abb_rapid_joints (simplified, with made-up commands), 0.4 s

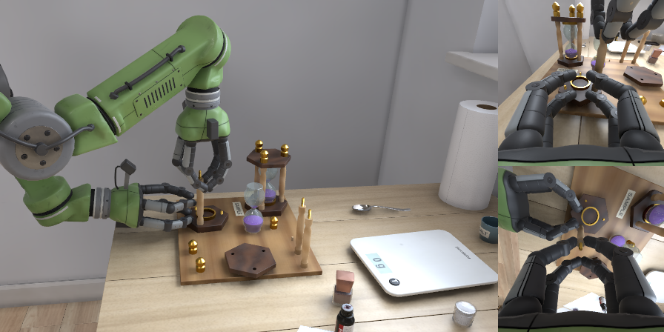R joints -32 12 27 77 114 155 127, 468 45 125, 0 0 -100, 95 31 0, 6, tips 17 -11 146, 18 11 146, -18 5 145, -18 -5 145. L joints -51 -40 36 69 67 66 6, 438 85 49, 98 10 -16, 11 -99 1, 13, tips 18 15 146, 18 -15 146, -18 -15 146, -18 15 146. Torso joints 714. Base. Camera 414 -733 506, 16 90 -41, 99 -16 4
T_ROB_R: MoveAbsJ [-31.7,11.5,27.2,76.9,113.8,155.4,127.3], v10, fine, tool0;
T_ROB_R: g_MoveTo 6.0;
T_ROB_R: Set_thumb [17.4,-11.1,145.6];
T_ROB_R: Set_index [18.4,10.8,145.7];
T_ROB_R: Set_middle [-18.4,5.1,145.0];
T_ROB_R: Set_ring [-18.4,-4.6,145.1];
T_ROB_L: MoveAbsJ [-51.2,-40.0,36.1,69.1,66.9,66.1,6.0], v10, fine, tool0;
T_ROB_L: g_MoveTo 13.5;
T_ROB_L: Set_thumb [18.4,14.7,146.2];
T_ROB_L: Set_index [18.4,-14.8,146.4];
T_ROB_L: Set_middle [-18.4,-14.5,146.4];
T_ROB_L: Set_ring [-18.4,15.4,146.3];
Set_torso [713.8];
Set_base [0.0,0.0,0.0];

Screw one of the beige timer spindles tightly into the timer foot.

T_ROB_R: MoveAbsJ [-31.7,11.7,27.0,77.1,113.6,155.5,128.7], v10, fine, tool0;
T_ROB_R: g_MoveTo 2.2;
T_ROB_R: Set_thumb [17.4,-11.3,145.7];
T_ROB_R: Set_middle [-18.4,5.2,145.0];
T_ROB_R: Set_ring [-18.4,-4.7,145.2];
T_ROB_L: MoveAbsJ [-50.9,-39.9,35.8,68.5,67.6,65.7,6.4], v30, fine, tool0;
T_ROB_L: g_MoveTo 14.0;
T_ROB_L: Set_index [18.4,-15.4,147.1];
T_ROB_L: Set_middle [-18.4,-18.1,147.1];
T_ROB_L: Set_ring [-18.4,15.6,147.2];
